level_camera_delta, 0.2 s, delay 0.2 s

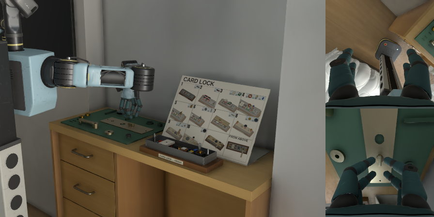R -148 543 1805, 0 100 0, 66 0 75, 17, tips 19 -17 132, 19 17 131, -19 16 131, -19 -17 131. L -720 356 1912, 0 100 0, 100 0 -8, 112, tips 19 66 131, 19 -66 131, -19 -66 131, -19 66 131. Base. Camera 613, 0 27 96, 100 0 0

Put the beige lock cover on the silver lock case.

R501509499500500500501i500500501m500500500r500500500 L500500500 B500500500
